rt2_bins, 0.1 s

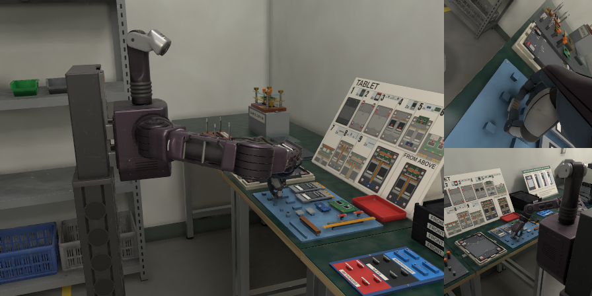R 446 -98 12, 7 0 -100, -4 100 0, 8, tips 15 24 91, 15 52 92, 6 36 59, -8 34 53, -17 33 48. Base. Camera -13 -1329 565, 22 93 -28, 97 -23 -2

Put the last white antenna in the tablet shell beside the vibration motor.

0 135 135 133 126 127 128 255 128 128 128 128 128 128 128 128 127 128 128 127 128 128 128 128 128 128
